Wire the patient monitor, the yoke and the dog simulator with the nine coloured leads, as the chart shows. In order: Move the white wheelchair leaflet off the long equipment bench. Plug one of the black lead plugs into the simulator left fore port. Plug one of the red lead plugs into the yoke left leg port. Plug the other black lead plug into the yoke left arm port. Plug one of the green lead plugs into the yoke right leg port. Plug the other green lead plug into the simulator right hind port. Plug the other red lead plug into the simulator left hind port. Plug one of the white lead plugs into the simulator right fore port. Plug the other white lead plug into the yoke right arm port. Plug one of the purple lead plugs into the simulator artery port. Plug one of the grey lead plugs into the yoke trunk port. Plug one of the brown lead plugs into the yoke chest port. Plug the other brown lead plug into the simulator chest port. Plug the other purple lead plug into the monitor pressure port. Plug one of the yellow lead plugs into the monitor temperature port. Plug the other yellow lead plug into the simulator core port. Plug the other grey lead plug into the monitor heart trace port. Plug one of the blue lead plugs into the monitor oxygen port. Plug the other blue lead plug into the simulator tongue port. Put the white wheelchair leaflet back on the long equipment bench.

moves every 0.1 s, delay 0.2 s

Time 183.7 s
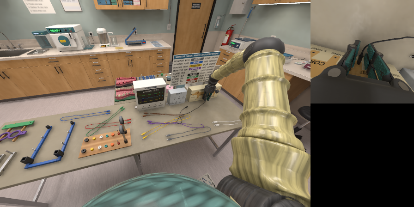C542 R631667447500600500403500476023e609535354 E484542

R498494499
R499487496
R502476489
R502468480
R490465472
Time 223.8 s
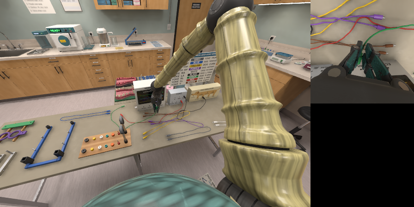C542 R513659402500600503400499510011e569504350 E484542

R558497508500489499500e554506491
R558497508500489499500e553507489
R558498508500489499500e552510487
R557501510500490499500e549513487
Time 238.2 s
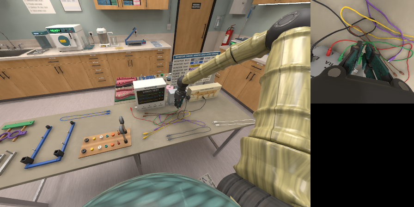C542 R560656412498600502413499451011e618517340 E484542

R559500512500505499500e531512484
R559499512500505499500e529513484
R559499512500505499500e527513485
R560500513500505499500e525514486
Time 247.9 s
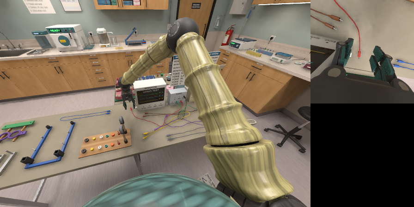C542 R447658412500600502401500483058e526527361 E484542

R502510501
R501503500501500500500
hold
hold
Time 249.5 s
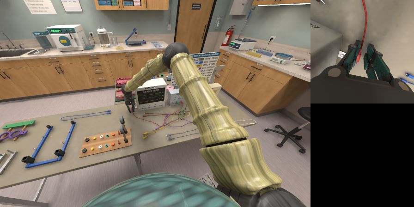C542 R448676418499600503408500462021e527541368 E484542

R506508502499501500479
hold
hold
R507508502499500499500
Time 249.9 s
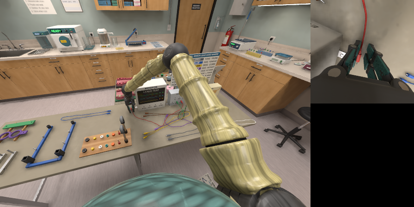C542 R448676418498600503407500462014e527542368 E484542

hold
hold
R505505501
R502502500
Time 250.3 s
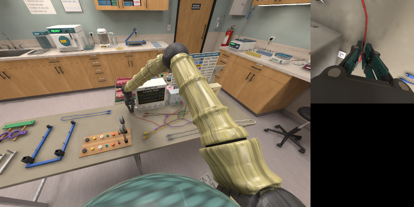C542 R448676418498600503408500462010e527541367 E484542

R497497499499499499500
R490493497500495500500
R484493494500486500500
R482496491500478500500
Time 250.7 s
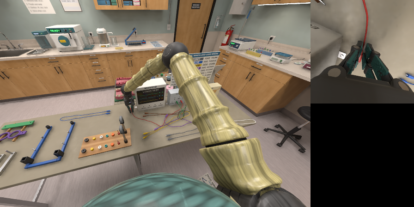C542 R445674416499600502409500459010e525540365 E484542

R484501491500477500500e499510503
R488504493500481500500e500510503
R494506496500489500500
R498505499500496500510
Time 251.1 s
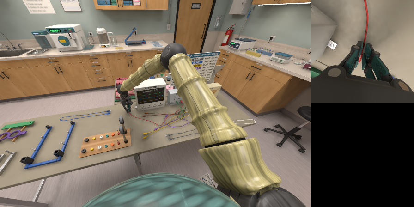C542 R439674413498600502424500435010e524543366 E484542

hold
hold
hold
R500499500
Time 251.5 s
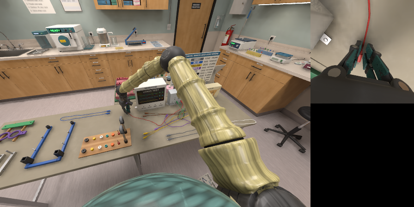C542 R438676413498600502429500430021e524545367 E484542

R500491500
R501483499500500500537
R503476496
R505475494
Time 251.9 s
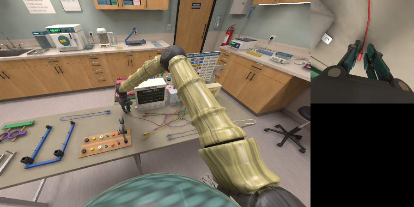C542 R439672413498600502428500430021e525542366 E484542

R504484496
hold
R500501500
hold
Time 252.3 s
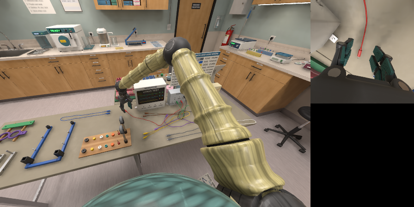C542 R440665411498600502428500430058e527536365 E484542

hold
hold
hold
hold
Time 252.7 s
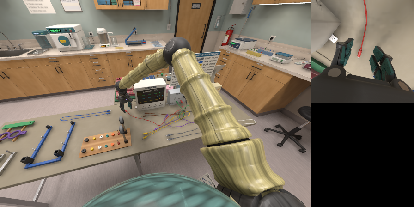C542 R440665411498600502428500430058e527536365 E484542

hold
R499506501500499500463e501508503
R498512503500498500500
R498516504500498500500
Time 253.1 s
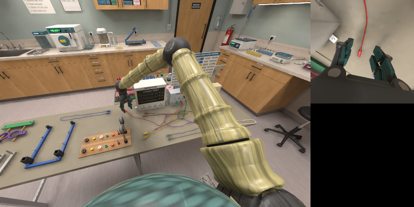C542 R440666411498600502429500430056e527537365 E484542

R498515504
R499514502500499500500
R500514500
R500512500
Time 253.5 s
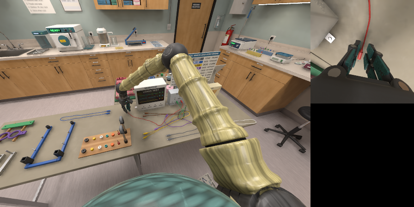C542 R439673413498600501430500428021e525543367 E484542

R500509500
R499506500
R500505499
R500503500
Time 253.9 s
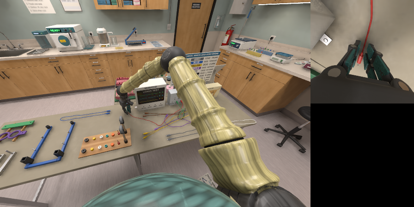C542 R439677413498600501431500428021e524545367 E484542

hold
hold
R500503499501500500490
R500503499501500500490
R500503500500500500490
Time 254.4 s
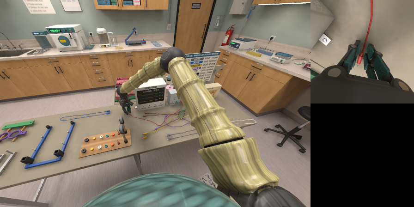C542 R439677413498600501431500428020e524545367 E484542

hold
hold
R500503499501500501483
hold
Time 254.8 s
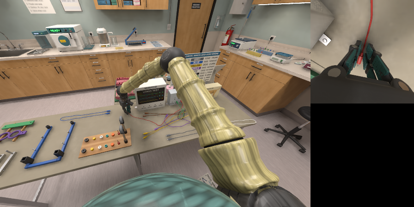C542 R439677413498600501431500428012e524546367 E484542

hold
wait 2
R500498500
R500492500e504496500
R500477500e507487498
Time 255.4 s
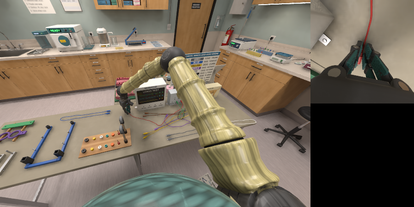C542 R439677413498600502431500428011e524545367 E484542

R502464496e510476495
R513460484500502500500e518464492
R525466470500503499500e525457489
R536476464500504499500
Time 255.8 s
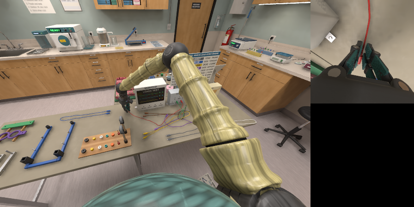C542 R440666411497600502430500428011e530535365 E484542

R544486464499505500500
R552493474499505500500
R559496487499505499500e543480494
R562498499499505499500
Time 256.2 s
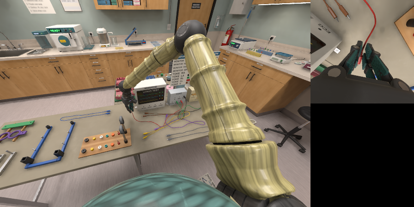C542 R457657397497600503426500433011e543517359 E484542

R562500507499504500500
R560500511499504500500e548496496
R560500512499504499500e547499495
R560500513500504499500e546499493
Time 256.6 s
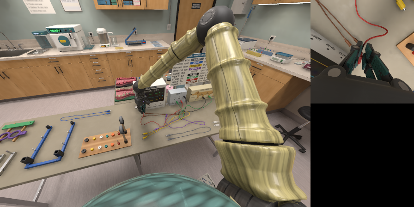C542 R483656397497600503421499438011e563513357 E484542

R560500513500504499500e545500492
R560500512500504499500e544500491
R559500512500504499500e544502490
R559500513500504500500
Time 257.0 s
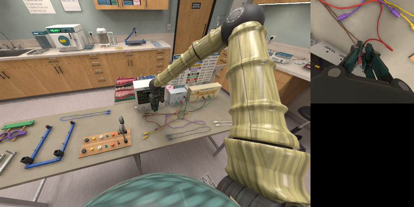C542 R509656402498600502418500443011e584513353 E484542

R560500513500504500500
R559500513500504499500e541505486
R559499513500504499500e541508485
R559500512500504499500e540508484
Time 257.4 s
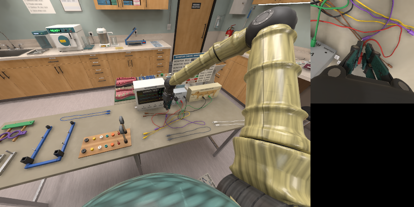C542 R536656408498600502415499448011e604516347 E484542

R559500512500504499500e538509484
R559499513500504499500e536509483
R559500512500504499500e534511483
R559500513501504499500e532512483
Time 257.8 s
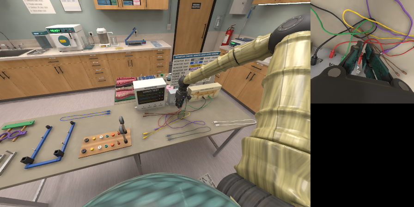C542 R562656413498600502411499453011e621520340 E484542

R559499513501504500500e530512483
R559499512500504500500e528513484
R559499512500504499500e526514485
R559500513500504499500e523515486
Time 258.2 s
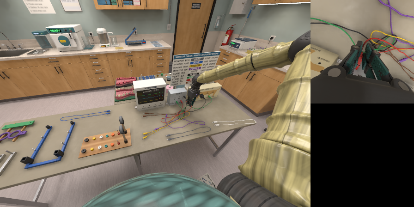C542 R588656419498600503409499459011e635526332 E484542

R559500513500504499500e521516487
R559499513500504499500e519516489
R558499513501504499500e517515490
R558499512501504499500e515516492
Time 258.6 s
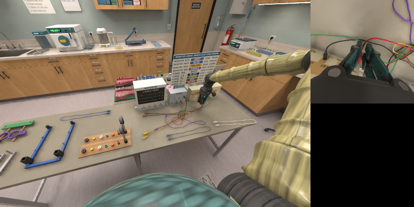C542 R614656424498600502407499464011e645533325 E484542

R558499512500504499500e512517495
R558499512500504499500e509517498
R559500513500504499500e506517501
R558502515500504499500e503520505
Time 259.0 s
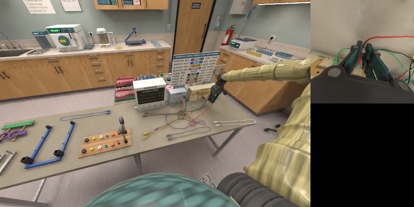C542 R640656429498600502405499470011e651541323 E484542

R553505517501503499500
R533515520501502499500
R512522522
R498521519
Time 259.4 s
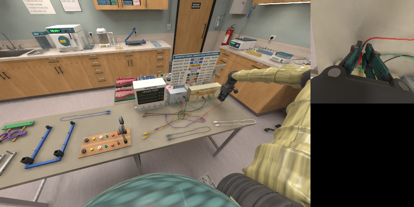C542 R664659436498600502403499475011e649550327 E484542

R493514512501501499500
R491503504
R490497499
hold
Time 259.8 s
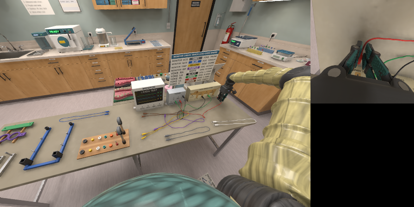C542 R661669442499600502403499476011e638554332 E484542

hold
hold
R495497498
hold
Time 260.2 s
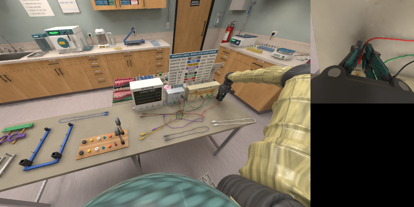C543 R657669441499600503403500476011e636551331 E484542

R496499501
R493499509
R491500514
R492500514
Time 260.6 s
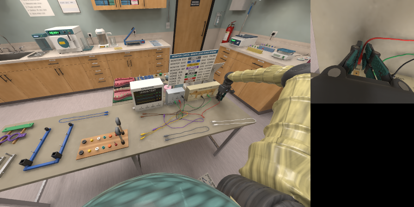C542 R657668442499600503403500476011e635552333 E484542

R495501510
R496500507
R497500506
R498501504
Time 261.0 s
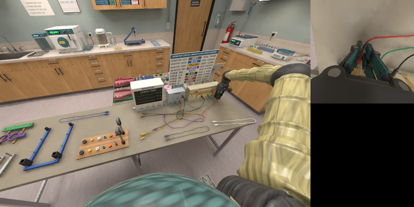C542 R656667449499600503403500476011e632555338 E484542

R499501504
R498501506
R497501508501500500500
R497501510
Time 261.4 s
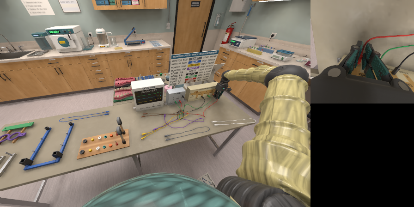C542 R657667451499600502403500476011e632558342 E484542

R498501510
R498501508
R497500509
hold
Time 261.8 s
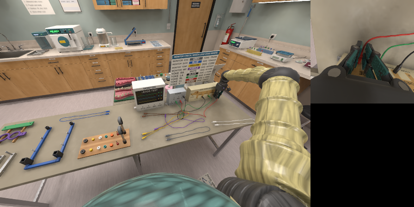C542 R659667454500600502403500476012e632561345 E484542

hold
hold
hold
R498500506502500501500
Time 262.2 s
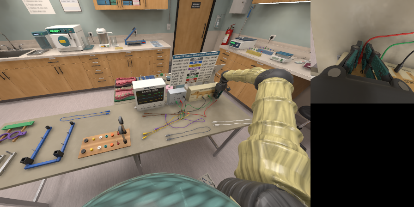C542 R660667455500600502403500476011e632562347 E484542

R498500507
R498499507502500500500
hold
R499499503
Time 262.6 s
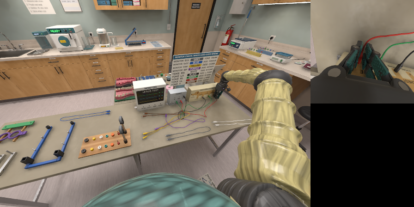C542 R661668456499600502403499476011e633564347 E484542

R500499500501500500500
R500499499
R499499500500500500511
R499499499
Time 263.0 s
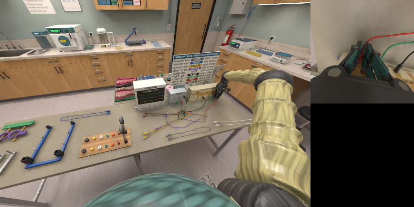C542 R662668455499600503403500476011e634563346 E484542

hold
R500498498
hold
hold
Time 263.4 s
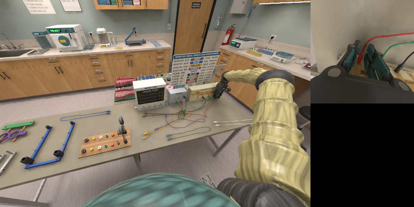C542 R661668455499600503403500476023e633562345 E484542

hold
R496498499
hold
R496497499
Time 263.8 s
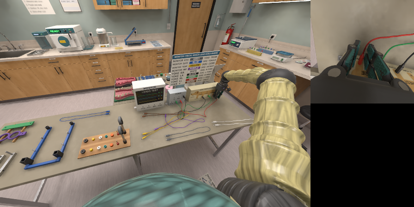C542 R659668455499600503403499476023e631561345 E484542

R496492498
R497486495
R500476487e513495488
R502467478500499500535e523489477
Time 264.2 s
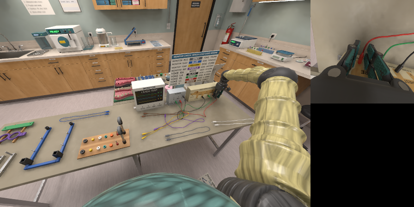C542 R657666454499600503403500476023e631558343 E484542

R500467466500494500500e536492464
R497473458499488500500e546506454
R493483455499481500500e546516452
R489495455499475500500e539520456
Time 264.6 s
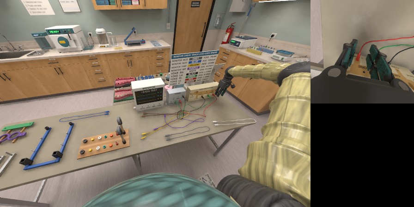C542 R658654443499600503405500470057e646551325 E484542

R485504455499472500500e533523459
R484507455499471500500e531531459
R484506455499470501500e528538461
R484506455499470501500e525544460
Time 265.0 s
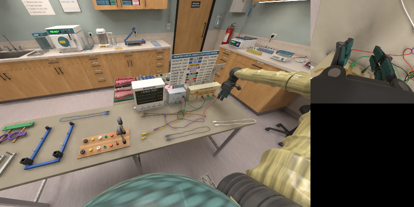C542 R653651425499600503422501437058e663560304 E484542

R483507456499471500500e521553461
R483507457498472500500e516557463
R483507456498472500500e511555464
R483507455498471500500
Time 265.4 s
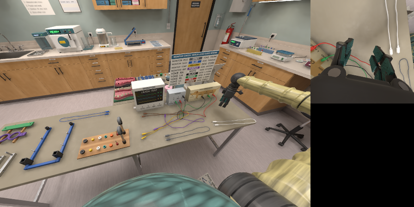C542 R645653406498600503457502410058e672583285 E484542

R484511456498472500500
R486518461499475500500
R490523472499483500500
R494525487e500511490
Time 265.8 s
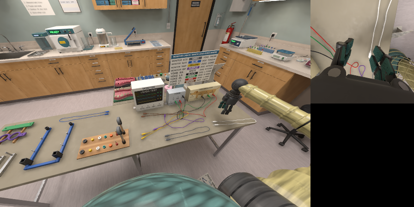C542 R638657388497600501497501400058e673603270 E484542

R498518497499498500500e499504499
R500509500e499503501
R499502500
hold
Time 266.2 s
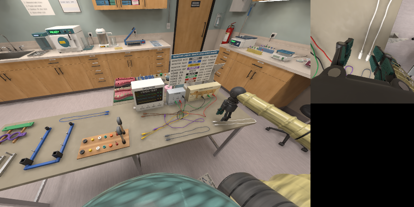C542 R637665383497600500508500400058e674606268 E484542

hold
hold
hold
R501502500
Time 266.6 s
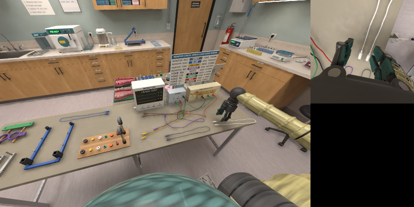C542 R638665384497600500508500400058e675606269 E484542

R501503500
hold
hold
hold
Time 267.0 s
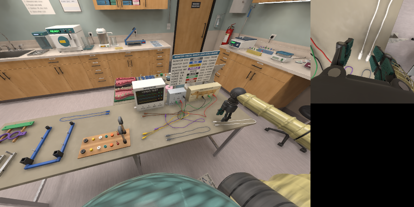C542 R640665384497600500508500400058e677606269 E484542

R491506497500500500463
R484512495500501500500
R488514496
R495514498
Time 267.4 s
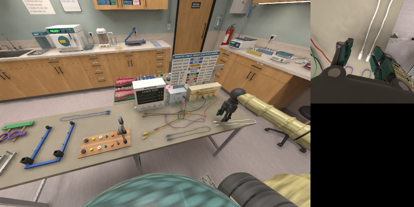C542 R637668383497600500507500400039e678606270 E484542

R499515499
R500515500
R500513500e499502502
R499509500e499503501
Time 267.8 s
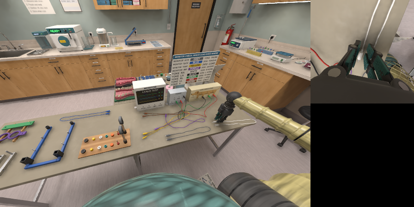C542 R636674383497600500507500400021e678604270 E484542

R499507499
R499506499
R499507499500500500490
R499507499500500501490
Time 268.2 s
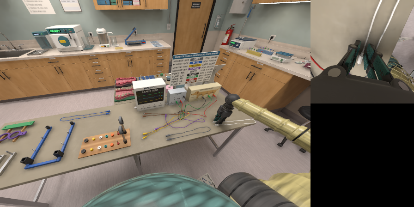C542 R636677384498600500507500400020e678605271 E484542

R500506499500500501490
R501506500500500501494
R501506500500500501494
R501506501500500501494
